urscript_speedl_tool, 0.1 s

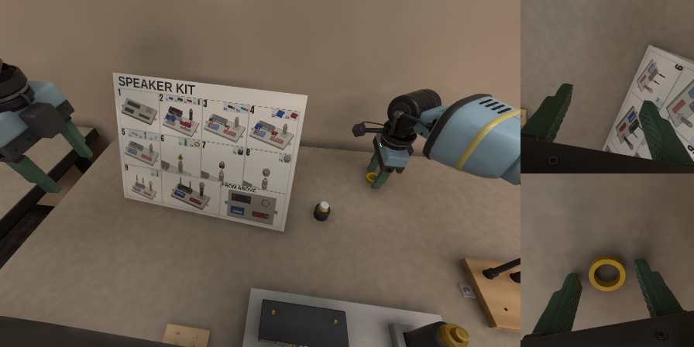R 315 463 401, 0 100 0, 16 0 99, 56. L -319 269 251, 0 100 0, 13 0 99, 69. Base. Camera 481, 0 75 66, 100 0 0

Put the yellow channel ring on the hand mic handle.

speedl(in_tool([-0.003, -0.004, 0.011, 0.00, 0.00, 0.00]), a=5) # right
rq_move(126) # right
speedl(in_tool([0.000, 0.000, 0.000, 0.00, 0.00, 0.00]), a=5) # left
rq_move(95) # left
set_base([0.000, 0.000, 0.00])
